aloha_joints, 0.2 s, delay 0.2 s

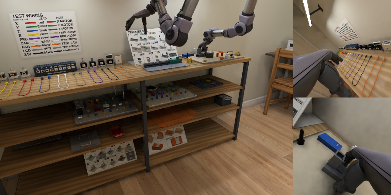R joints 11 14 73 8 -48 9, 539 -400 873, 0 0 -100, 98 -18 0, 57, tips 15 11 124, 24 83 126, 5 83 125, -11 40 66, -27 37 59. L joints 10 16 130 155 106 -143, 472 334 1141, 12 23 -97, -62 -74 -25, 96, tips 15 12 123, 26 -105 124, 5 -106 125, -16 -106 122, -40 -102 103. Torso joints 701. Base. Camera -621 1043 1236, 75 -52 -39, -59 -81 -5
[0.178, 0.286, 2.272, 2.705, 1.851, -2.504, 1.00, 0.015, 0.012, 0.123, 0.026, -0.105, 0.124, 0.005, -0.106, 0.125, -0.016, -0.106, 0.122, -0.040, -0.102, 0.103, 0.192, 0.241, 1.276, 0.147, -0.836, 0.155, 0.59, 0.015, 0.011, 0.124, 0.024, 0.083, 0.126, 0.005, 0.083, 0.125, -0.011, 0.040, 0.066, -0.027, 0.037, 0.059, 0.701, 0.000, 0.000, 0.000]

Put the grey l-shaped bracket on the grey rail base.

[0.178, 0.287, 2.272, 2.706, 1.851, -2.504, 1.00, 0.015, 0.012, 0.123, 0.026, -0.105, 0.124, 0.005, -0.106, 0.125, -0.016, -0.106, 0.122, -0.040, -0.102, 0.103, 0.192, 0.234, 1.274, 0.117, -0.836, 0.193, 0.44, 0.015, 0.020, 0.124, 0.023, 0.075, 0.126, 0.005, 0.074, 0.125, -0.011, 0.040, 0.066, -0.027, 0.037, 0.059, 0.701, 0.000, 0.000, 0.000]
